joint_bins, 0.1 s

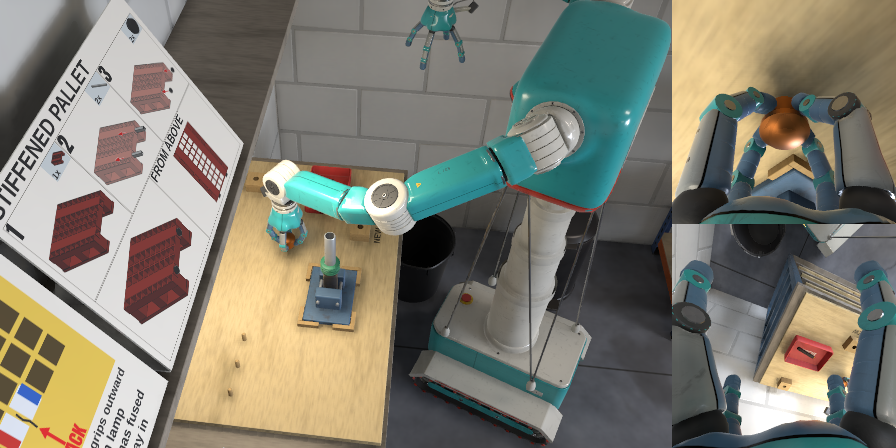R joints 94 34 -62 100 100 -101 -3, 391 -47 360, 0 0 -100, 0 100 0, 126, tips 0 -73 123, 72 0 123, 0 72 123, -72 0 123. L joints 48 47 -47 53 -112 78 -60, 541 448 47, 0 1 -100, 35 -94 0, 25, tips 0 18 123, 17 0 122, 0 -21 123, -21 0 123. Torso joints 529. Base. Camera -128 1389 1388, 33 -58 -74, -87 -49 0

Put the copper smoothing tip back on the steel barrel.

128 128 128 128 128 128 128 255 128 128 128 128 128 128 128 128 128 128 128 128 126 139 131 146 132 136 135 21 128 129 130 130 128 130 128 126 130 127 128 130 128 128 128 128
